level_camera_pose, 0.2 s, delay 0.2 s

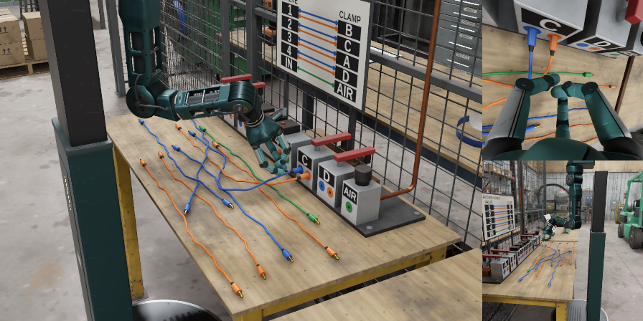R 103 687 1363, 50 85 -15, 9 -22 -97, 10, tips 0 -14 152, -10 -6 133, -12 7 152. Base. Camera 1605, -1 44 90, 100 2 0
R526672591550585485509478403010t500500500i500500500m500500500 B500500500

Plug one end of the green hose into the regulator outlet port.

R530672585544586475482480404010t500499500i501501501
